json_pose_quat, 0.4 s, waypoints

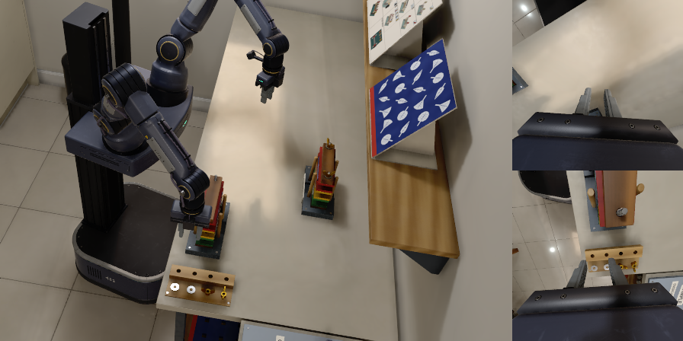R 431 -418 169, 0 0 -100, 97 25 0, 40. L 430 202 242, 0 0 -100, 26 96 0, 24. Base. Camera 822 -1353 1535, -16 67 -72, 92 36 13
{"right": {"position": [0.431, -0.418, 0.169], "rotation": [0.000, 0.612, 0.791, 0.002], "gripper": 0.040}, "left": {"position": [0.430, 0.202, 0.242], "rotation": [0.000, 0.133, 0.991, 0.001], "gripper": 0.024}, "base": [0.000, 0.000, 0.000]}

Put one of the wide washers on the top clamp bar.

{"right": {"position": [0.434, -0.512, 0.063], "rotation": [0.002, 0.612, 0.791, -0.001]}, "left": {"position": [0.430, 0.201, 0.242], "rotation": [0.001, 0.133, 0.991, 0.002]}}
